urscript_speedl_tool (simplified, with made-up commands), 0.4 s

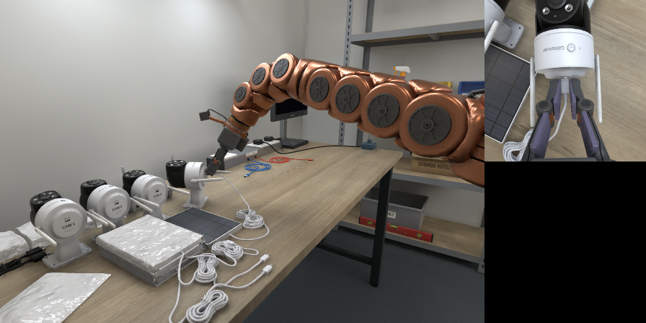R -90 233 796, -52 85 8, 16 0 99, 11. Camera 1091, -1 26 97, 100 2 0

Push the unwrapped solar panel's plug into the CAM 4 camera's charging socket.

speedl(in_tool([-0.011, -0.001, -0.008, 0.00, 0.02, 0.00]), a=5)
rq_move(255)
